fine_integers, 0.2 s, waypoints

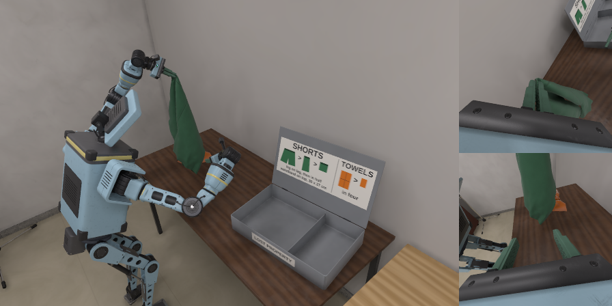R 529 -314 334, 8 87 -48, 100 -9 1, 70. L 586 38 715, 73 -34 -59, -68 -27 -69, 4. Base. Camera -305 -1513 1267, 53 66 -53, 74 -66 -9
52903,-31440,33439,-16454,-15132,-9846,7019,58558,3782,71533,-19355,17216,-12656,389,0,0,0

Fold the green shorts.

52873,-31449,33461,-16454,-15133,-9847,7019,59151,3923,71503,-18495,16546,-11984,558,1,0,0
